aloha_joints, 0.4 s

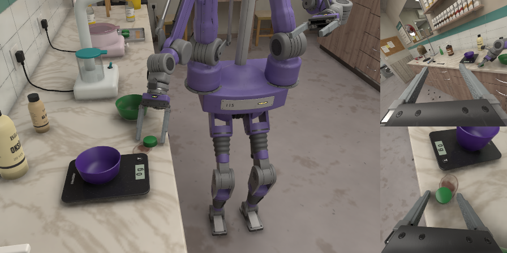R joints 36 4 138 19 46 158, 375 -428 17, 60 -23 -77, -35 -94 0, 68. L joints 15 -36 100 91 64 68, 332 50 309, 65 -76 -7, -74 -61 -27, 80. Torso joints 281. Camera 1240 -430 619, -83 12 -55, 15 99 0
[0.260, -0.634, 1.740, 1.596, 1.120, 1.181, 1.00, 0.626, 0.078, 2.410, 0.326, 0.794, 2.758, 0.85, 0.281]

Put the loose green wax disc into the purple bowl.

[0.260, -0.634, 1.740, 1.596, 1.120, 1.181, 1.00, 0.625, 0.077, 2.411, 0.326, 0.794, 2.758, 0.30, 0.281]
